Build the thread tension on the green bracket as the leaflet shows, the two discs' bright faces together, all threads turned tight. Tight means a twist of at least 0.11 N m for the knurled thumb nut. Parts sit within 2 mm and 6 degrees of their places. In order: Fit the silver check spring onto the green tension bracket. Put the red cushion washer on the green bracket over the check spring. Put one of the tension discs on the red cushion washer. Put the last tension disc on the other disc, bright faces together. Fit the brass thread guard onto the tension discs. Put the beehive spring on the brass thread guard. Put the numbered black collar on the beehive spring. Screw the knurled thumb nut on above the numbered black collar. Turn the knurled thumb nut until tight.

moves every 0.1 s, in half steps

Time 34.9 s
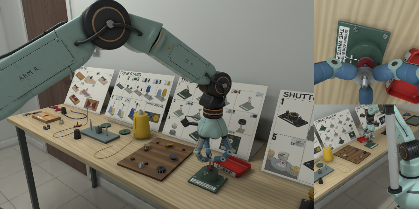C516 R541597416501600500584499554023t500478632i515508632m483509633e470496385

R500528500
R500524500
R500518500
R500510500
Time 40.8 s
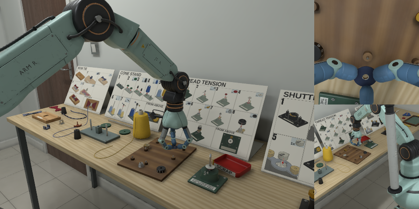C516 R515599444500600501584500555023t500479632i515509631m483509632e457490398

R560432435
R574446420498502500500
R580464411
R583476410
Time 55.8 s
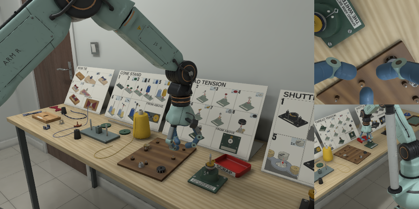C516 R514590425501600500402501522028t500478632i519511633m481511632e453478387

R385526537500526502500
R388536536500522502500
R399548532500514502500
R419554527500508500500
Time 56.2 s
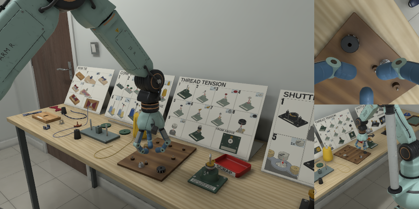C516 R493597431500600500407500536028t500478632i519511633m481511632e444475391

R449550516500504500500
R475534508
R491516502
hold
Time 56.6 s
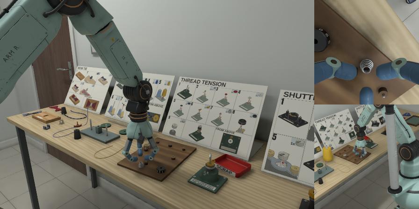C516 R483606434500600500408500539028t500478632i519511633m481511632e444477395

hold
hold
R500512502
R500526502
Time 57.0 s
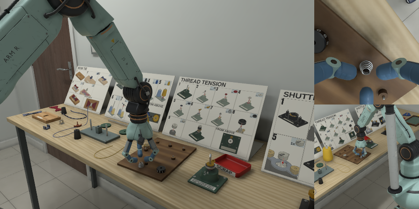C516 R483607434500600500408500539028t500478632i519511633m481511632e444477395

R501532502
R501528502
R500520500
R500512500502500500500t500505500i495497500m505497500
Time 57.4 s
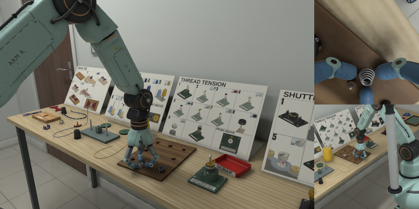C516 R483613435500600500408500539028t500478632i519511633m481511632e447481398

R498506500t500502500i499499499m501499500
Rt500502499i496498498m504498498
R500500500t500504500i496498500m504498500
hold
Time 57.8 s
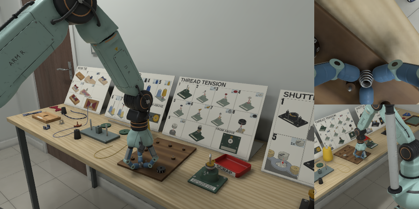C516 R483614435500600500408500539018t500483632i514508632m485508632e447481398

Ri497498501m503498501
Rt500499500i499500500m501500500
R500502500t500501498i497498497m503498497
Rt500503497i495497496m505497496
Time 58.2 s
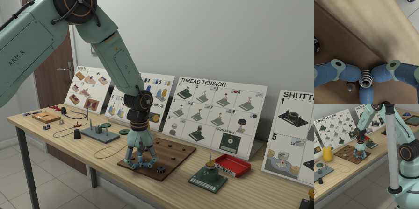C516 R483614435500600500408500539017t500483632i514507632m486508632e447481398

Rt500503498i496498497m504498497
hold
Rt500503499
hold
R500500500
R500494500
R500484500
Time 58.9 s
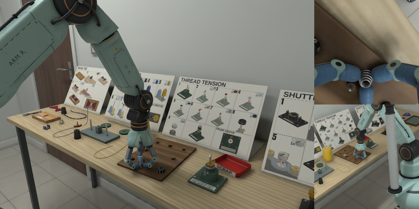C516 R483613435500600500408500539017t500483632i514508632m486508632e447481398

R500470500
R504454499
R522438493
R545430485500502500500
